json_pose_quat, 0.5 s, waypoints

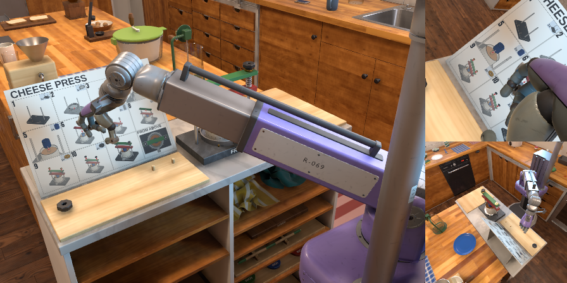R 572 498 167, 0 -1 -100, 88 47 -1, 27, tips 16 17 107, 16 80 106, 7 37 86, -8 31 78, -18 32 70. Camera -383 698 698, 76 -42 -50, -50 -87 -3
{"arm": {"position": [0.572, 0.498, 0.167], "rotation": [0.002, 0.513, 0.858, -0.007], "gripper": 0.027, "thumb": [0.016, 0.017, 0.107], "index": [0.016, 0.080, 0.106], "middle": [0.007, 0.037, 0.086], "ring": [-0.008, 0.031, 0.078], "little": [-0.018, 0.032, 0.070]}}

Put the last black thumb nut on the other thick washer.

{"arm": {"position": [0.555, 0.617, 0.060], "rotation": [-0.004, 0.263, 0.965, -0.004], "gripper": 0.026, "middle": [0.006, 0.036, 0.086], "little": [-0.018, 0.033, 0.070]}}
